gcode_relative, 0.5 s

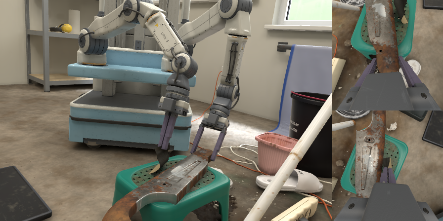R 749 151 222, 29 -18 -94, -52 -86 0, 2. L 645 289 162, 48 -32 -82, -54 -84 1, 63. Camera 1496 141 512, -97 1 -24, -1 100 9

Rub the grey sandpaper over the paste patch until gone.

T1 G91 G1 X37.2 Y45.0 Z6.3 A1.0 B-0.8 C2.9 S3.7
T2 G91 G1 X0.0 Y0.1 Z0.0 A0.0 B0.0 C0.0 S60.1
